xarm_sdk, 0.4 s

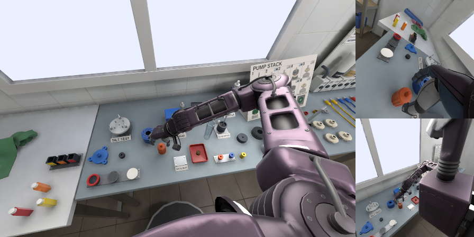R 410 -36 82, 0 0 -100, 50 86 0, 53, tips 12 6 104, 20 72 106, 6 73 106, -9 33 56, -18 32 50. Base. Head -18 52. Camera 122 -25 618, 59 -19 -79, -31 -95 0
arm.set_servo_cartesian([409.8, -36.4, 81.5, -180.0, 0.0, 149.7])
arm.set_gripper_position(561)
arm.move_thumb(12.0, 6.4, 104.5)
arm.move_index(20.4, 71.8, 105.6)
arm.move_middle(5.7, 72.6, 105.6)
arm.move_ring(-8.7, 33.4, 55.7)
arm.move_little(-18.2, 32.4, 50.3)
base.move(0.0, 0.0, 0.0)
head.move(-17.9, 52.0)

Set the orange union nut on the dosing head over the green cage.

arm.set_servo_cartesian([410.7, -36.9, 50.2, -180.0, 0.0, 149.8])
arm.set_gripper_position(567)
arm.move_thumb(12.1, 6.5, 104.5)
arm.move_index(20.3, 72.7, 105.3)
arm.move_ring(-8.8, 33.4, 55.6)
arm.move_little(-17.8, 32.9, 50.0)
head.move(-17.9, 51.9)
